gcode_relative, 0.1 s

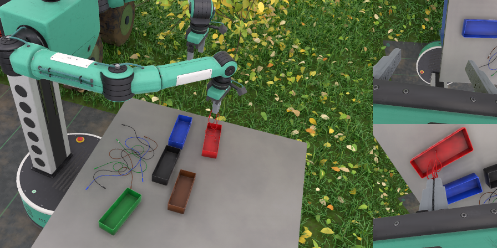R 732 20 162, 0 0 -100, -13 -99 0, 1. L 578 168 261, 0 0 -100, 0 -100 0, 110. Camera 979 -1070 1137, -22 69 -69, 92 39 8

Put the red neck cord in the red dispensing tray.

T1 G91 G1 X-0.5 Y1.9 Z-6.0 A0.0 B0.0 C0.0 S0.7
